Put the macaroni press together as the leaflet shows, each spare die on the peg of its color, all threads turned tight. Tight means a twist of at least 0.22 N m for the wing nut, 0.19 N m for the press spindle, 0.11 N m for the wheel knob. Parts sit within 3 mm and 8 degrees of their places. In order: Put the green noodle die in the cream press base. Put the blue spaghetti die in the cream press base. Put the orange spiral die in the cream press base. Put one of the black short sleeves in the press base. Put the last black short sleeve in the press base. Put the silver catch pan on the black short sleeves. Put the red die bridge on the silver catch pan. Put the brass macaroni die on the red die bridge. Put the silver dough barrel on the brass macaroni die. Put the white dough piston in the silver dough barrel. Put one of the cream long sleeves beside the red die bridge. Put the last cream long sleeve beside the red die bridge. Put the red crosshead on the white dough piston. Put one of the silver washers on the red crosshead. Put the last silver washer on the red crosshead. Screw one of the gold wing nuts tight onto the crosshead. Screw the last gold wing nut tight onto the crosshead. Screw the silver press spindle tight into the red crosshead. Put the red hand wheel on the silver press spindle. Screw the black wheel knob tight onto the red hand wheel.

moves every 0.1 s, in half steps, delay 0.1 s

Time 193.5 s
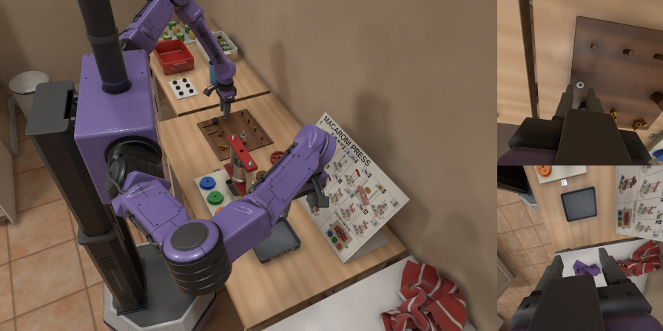C548 R540685385499600500590501544070e488627320 L487754561500600500543500410027e443627559

L502514499
L502516499501500497500
L500514500
L500514500
L500514500500500500500
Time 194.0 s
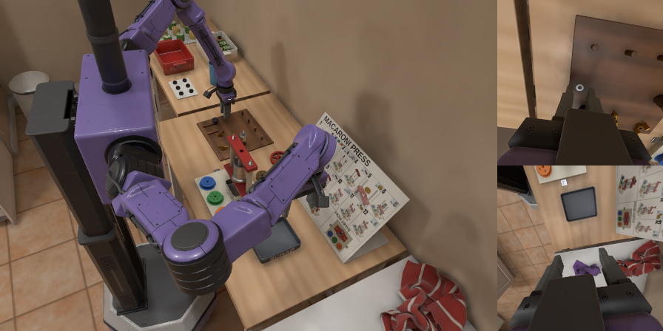C548 R540685385499600500590501544070e488627320 L487757561501600500543500410027e445629558

L500516500
L500516500
L500514500
L500514500
L500514500
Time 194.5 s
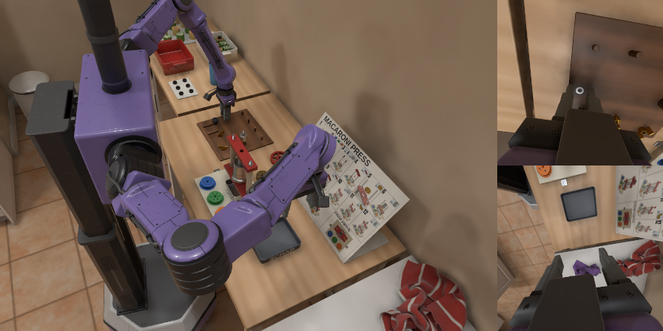C548 R540685385499600500590501544070e488627320 L487760561500600500543500410027e446631558

L500516500
L500514500
hold
L500500500
hold
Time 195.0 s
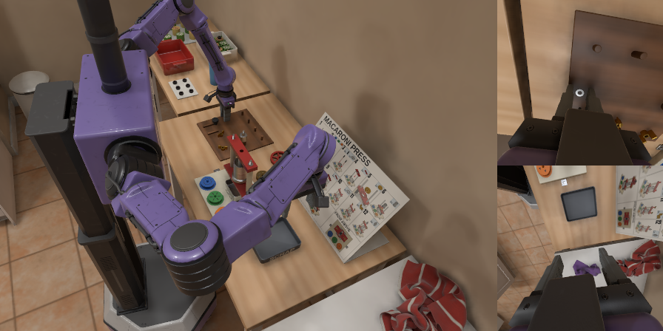C548 R540684385499600500590500544070e488627320 L487762561500600500543500410027e447633558

hold
hold
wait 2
L500500500500500500486
hold
hold
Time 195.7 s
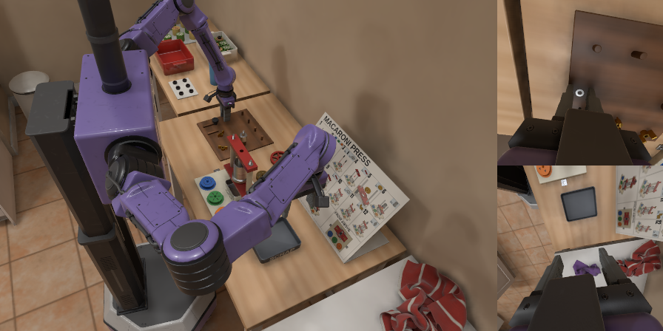C548 R540685385499600500590501544070e488627320 L487762561500600500543500410025e447633558

hold
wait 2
L501470497
L502438490
L505408466
L507396440e482412469
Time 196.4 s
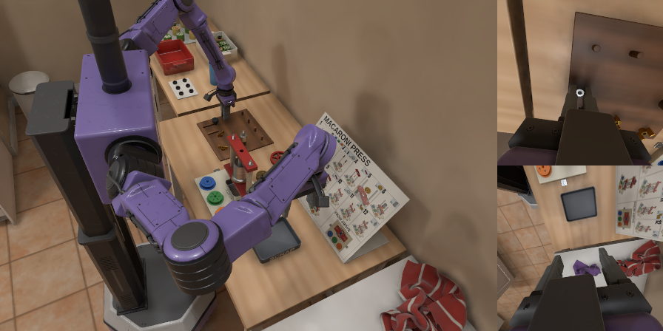C548 R540685385499600500590501544070e488627320 L487759561500600500543500410015e446630558

L509394412e493408456
L512398397e499410449
L512402388e502412443
L513406385e500418439
L512408384e498424438
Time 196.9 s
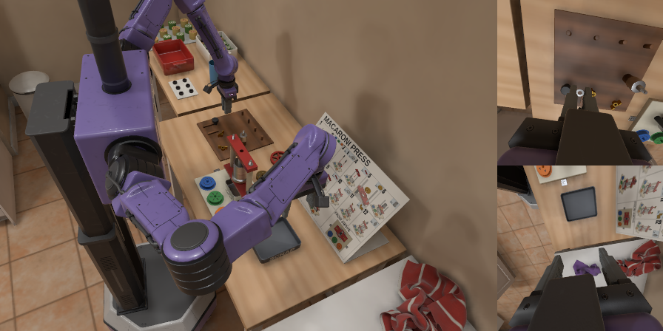C548 R540685385499600500590501544070e488627320 L489741548501600500543500410015e445613550

L513410381e495432437
L514412378e495438437
L515416376e495444437
L516422373e498450438
L516426370e502458438
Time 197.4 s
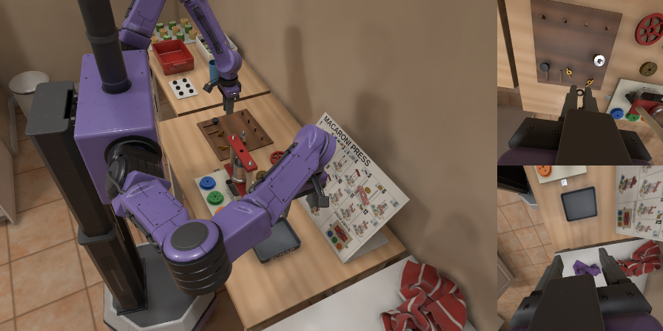C548 R540685385499600500590501544070e488627320 L492723526501600501543500410015e444599538

L516432366e506464436
L517436363e512468435
L516442361e515472434
L517446358e519476432
L517448358e521482431
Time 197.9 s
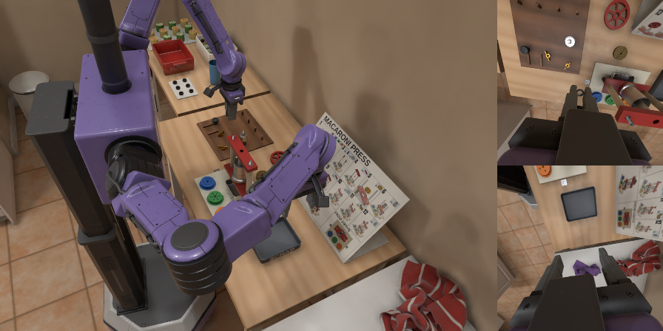C548 R540684385499600500590501544070e488627320 L495708498500600501543501410015e445591525

L517452363e522486433
L514470387
L511492416
L506504450
hold
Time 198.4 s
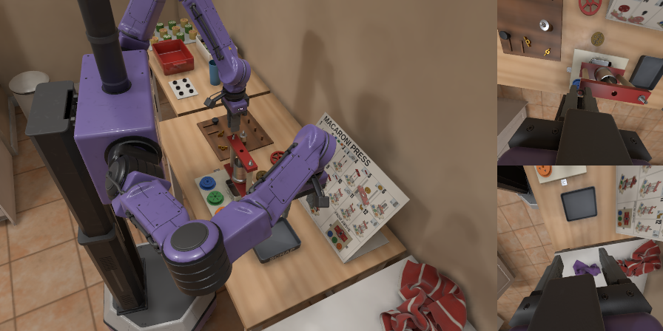C548 R540685385499600500590501544070e488627320 L498700476500600501543501410015e449588512

hold
hold
hold
hold
hold
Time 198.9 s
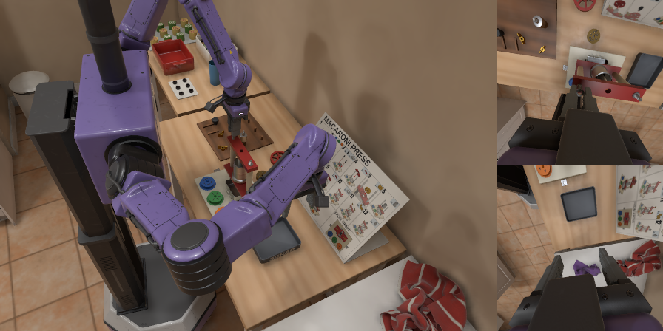C548 R540685385499600500590501544070e488627320 L498701472500600500543500410015e451589510

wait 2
L500502500
L500504500
L500506500
L500506500
L500508500
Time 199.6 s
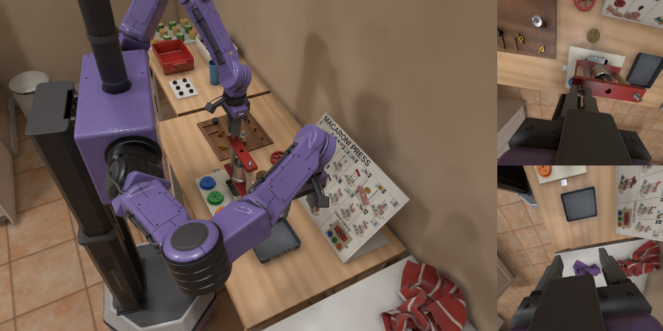C548 R540685385499600500590501544070e488627320 L498702472500600500543500410015e451589510

L498510501
L498512501
L498514501
L500514500
L500516500
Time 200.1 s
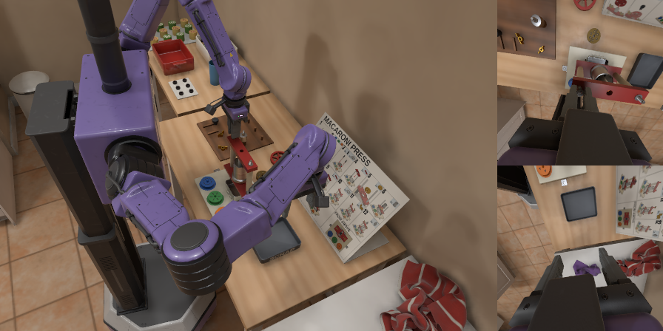C548 R540685385499600500590501544070e488627320 L498704472500600500543500410015e452589509

L500514500
L500514500
L500512500
L500512500
L500510500
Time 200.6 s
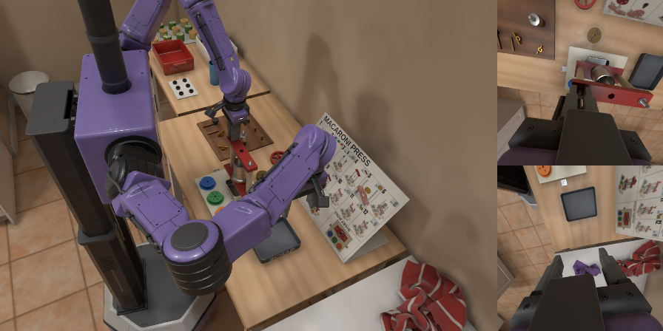C548 R540685385499600500590501544070e488627320 L498707472500600500543500410015e454590508

hold
hold
hold
L500502500498500501509
hold
hold
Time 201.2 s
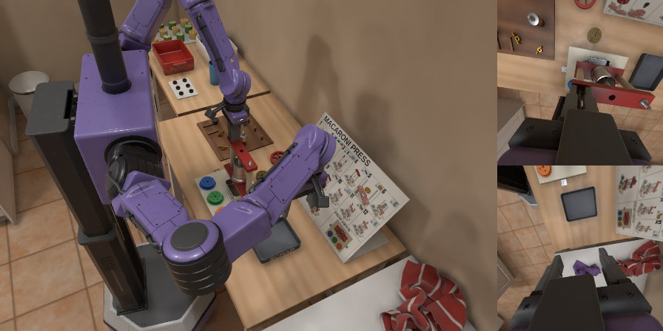C548 R540685385499600500590501544070e488627320 L498708472500600500543500410022e455590508

hold
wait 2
L494472496
L481444494e455480518
L451428492500498500500e427468524
L422432502e412466534
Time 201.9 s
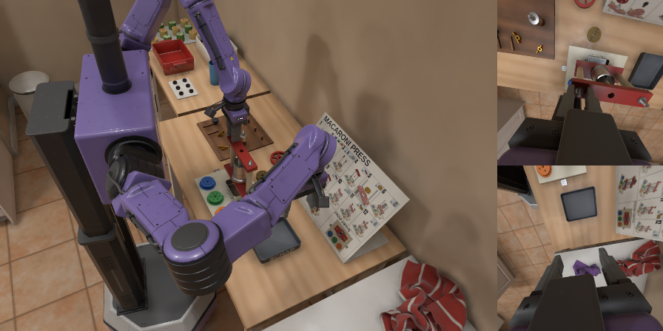C548 R541685385499600500590501544070e488627320 L498705471500600499543500410024e453589509

L424450544502494499500e413486572
L446468593500492500500e422514619
L474486633501490502500e432548656
L488504652501488502500e437572665
L491530653501488502500e442576640
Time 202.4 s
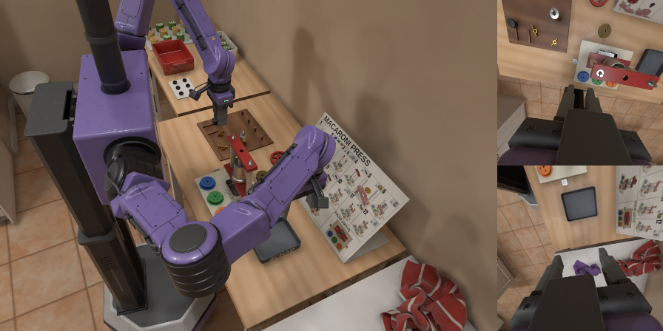C548 R540685385499600500590500544070e488627320 L487695481501600500546499411024e437588524

L490556647501488502507e452570608
L489582632503490501500e472560577
L491600617503492501500e494556559
L493614609503492501500e511554548
L496622606e520556544
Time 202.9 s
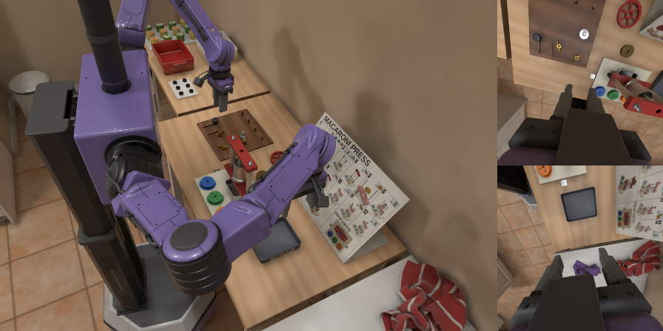C548 R540684385499600500590500544070e488627320 L485703506500600499552499415031e428601546

L495628604502492499500e526560541
L492630598502494499500e530566541
L492636585502494499500e542572537
L494638571502496499500e551574530
L495630547e558574522
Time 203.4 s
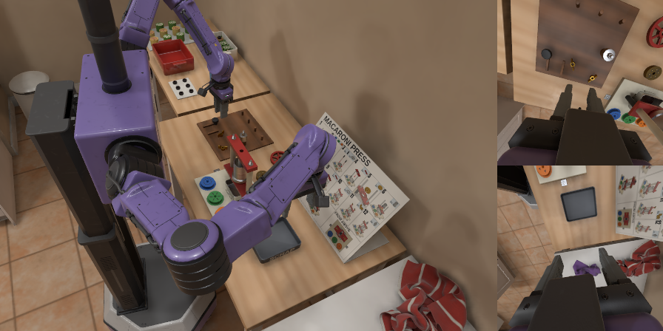C548 R540684385499600500590500544070e488627320 L484728526500600499556499417031e433613555

L497612529502498499500e553568516
L498576514e539546507
Le521526502
hold
L498504501
